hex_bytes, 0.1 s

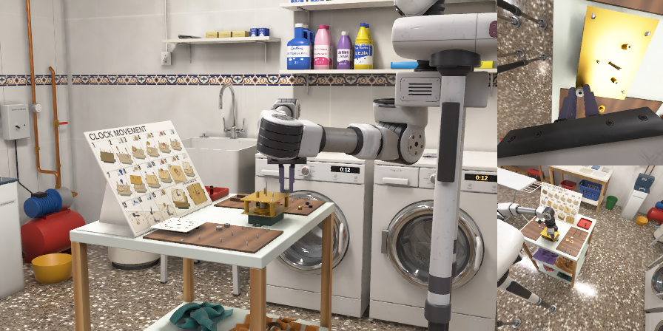R 108 320 1596, 0 100 1, -100 0 4, 14. Base. Camera 403, 0 16 99, 100 0 0

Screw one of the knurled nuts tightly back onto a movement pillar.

800800800803801AD5FF8800800800
